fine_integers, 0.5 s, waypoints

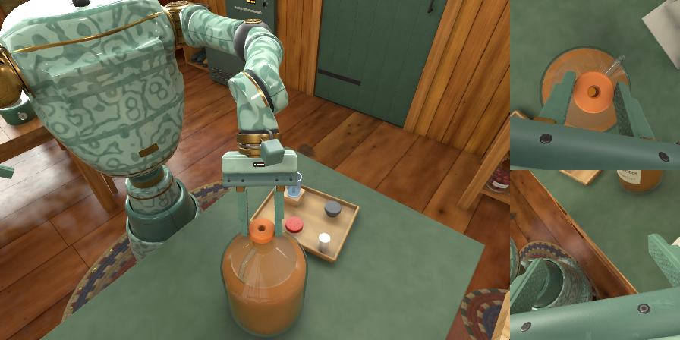R 362 -311 320, 27 71 -65, 92 -39 -4, 110. L 672 -10 267, 39 -36 -85, -68 -73 0, 42. Base. Camera 895 -192 662, -57 45 -68, 66 75 -5
36231,-31118,32047,-20790,-13539,-9121,11000,67161,-1049,26719,26473,-10366,7595,4237,0,0,0

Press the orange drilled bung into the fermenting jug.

36294,-31127,32014,-20791,-13538,-9118,11000,67319,-997,24861,26576,-10389,7324,3242,26,-20,-7
